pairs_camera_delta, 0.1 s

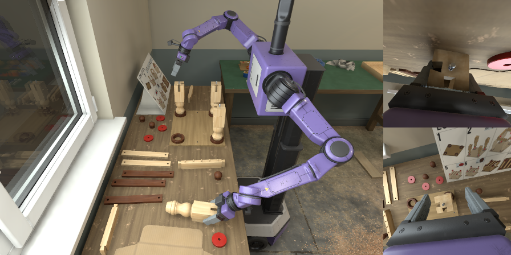R -99 -335 1447, -43 72 54, 3 -59 81, 84. L 68 350 997, -68 51 52, -17 58 -79, 62. Base. Camera 897, 0 -80 -60

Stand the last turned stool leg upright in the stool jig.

R: position x=+0 y=+0 z=+0 | L: position x=+0 y=-4 z=-3 grip=-20 | base forward=+0 left=+0 turn_left=+0.0
